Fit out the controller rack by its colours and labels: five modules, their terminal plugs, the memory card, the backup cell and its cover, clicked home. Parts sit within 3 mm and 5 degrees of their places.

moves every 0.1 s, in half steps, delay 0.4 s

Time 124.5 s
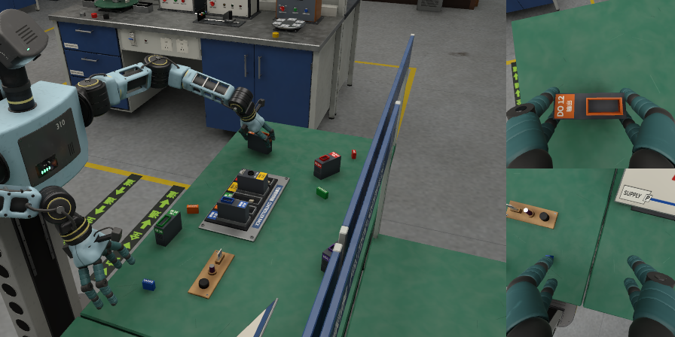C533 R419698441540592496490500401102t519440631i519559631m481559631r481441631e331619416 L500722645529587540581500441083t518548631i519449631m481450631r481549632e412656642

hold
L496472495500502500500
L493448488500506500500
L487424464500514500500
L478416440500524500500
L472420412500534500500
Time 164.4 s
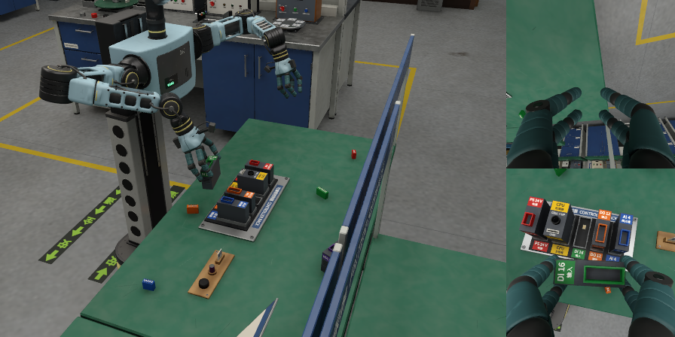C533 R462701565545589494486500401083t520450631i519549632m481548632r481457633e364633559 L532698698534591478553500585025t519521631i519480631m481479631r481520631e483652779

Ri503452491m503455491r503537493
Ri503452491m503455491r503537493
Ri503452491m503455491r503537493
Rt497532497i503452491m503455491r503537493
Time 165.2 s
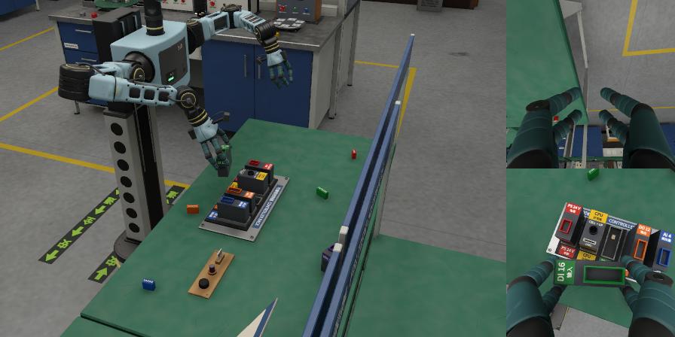C533 R470702579545589498496500400083t520450631i519549632m481548632r481457633e372633565 L526698718536591482545500589025t519521631i519480631m481479631r481520631e470652796

Ri504452491m504455491r504537493
Ri504452491m504455491r504537493
Ri504452491m504455491r504537493
R498498501500494500500i504452491m504455491r504537493
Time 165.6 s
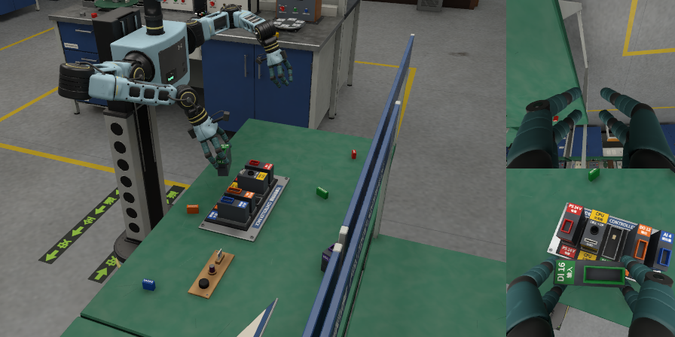C533 R470701580545589498496500400083t519450631i519549632m481548632r481457633e372633565 L526698719536591482545500589025t519521631i519480631m481479631r481520631e470652796

R501496497500482500500i504452491m504455491r504537493
R502496495500464500500i504452491m504455491r504537493
R505494492500444500500i504452491m504455491r504537493
R509492488500430500500i504452491m504455491r504537493
R512490485500420500500i504452491m504455491r504537493
R511492483500414500500i504452491m504455491r504536493
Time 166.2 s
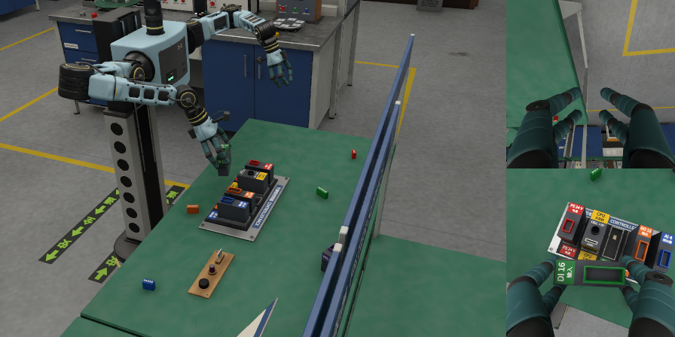C533 R470701580545589500500500400083t519450631i519549632m481548632r481457633e372633565 L526698719536591482545500589025t519521631i519480631m481479631r481520631e470652796

R512492485498412501500i504452491m504455491r504536493
R515490488496412501500i504452491m504455491r504536493
R516488492491412505500i504452491m504455491r504537493
R517490494488412507500i504452491m504455491r504536493
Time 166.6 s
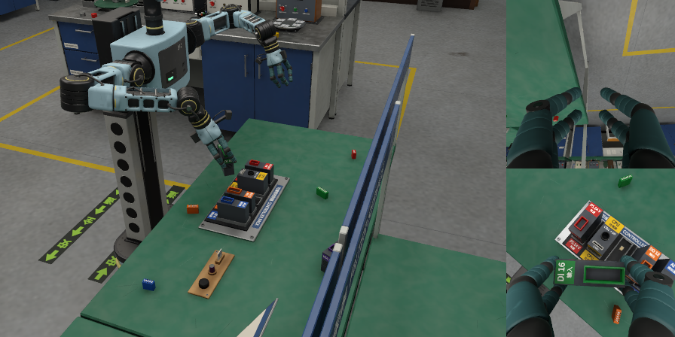C533 R471700578542589517537500407083t519450631i519549632m481548632r481457633e373642563 L526698719536591482545500589025t519521631i519480631m481479631r481520631e470652796

R518490496483412506500i504452491m504455491r504536493
R518490496481414505500i504452491m504455491r504536493
R515490494476414505500i504452491m504455491r504536493
R512490493475414501500i504452491m504455491r504536493
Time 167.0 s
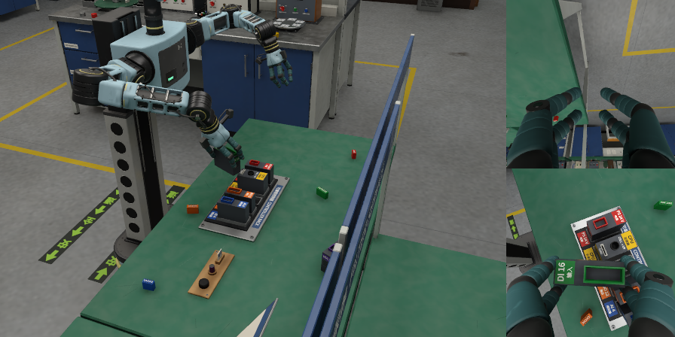C533 R473699576526591533579500438083t519450631i519549632m481548632r481457633e384635562 L526698719536591482545500589025t519521631i519480631m481479631r481520631e470652796

R511490494474416499500i504452491m504455491r504536493
R511490494475416496500i504452491m504455491r504536493
R512490491481414494500i504452491m504455491r504536493
R512490491487414494500i504452491m504455491r505536493
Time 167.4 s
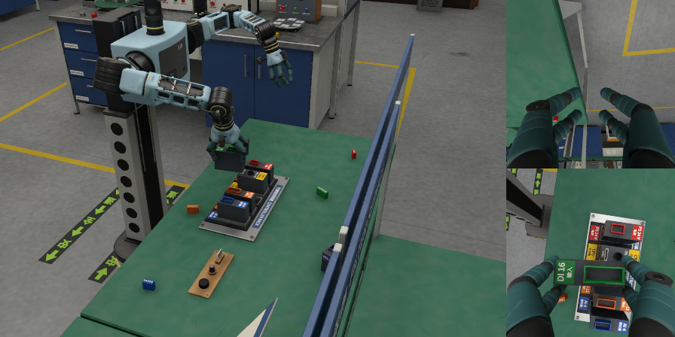C533 R476698574505595531599500486083t519450631i519549632m481548632r481457633e399628565 L526698719536591482545500589025t519521631i519480631m481479631r481520631e470652796

R511490490492412496500i504452491m504455491r505536493
R511490490497412499500i504452492m505455492r505536493
R511492490501412502500i504452492m505455492r505536493
R514492491503412503500i505452491m505455491r505536493
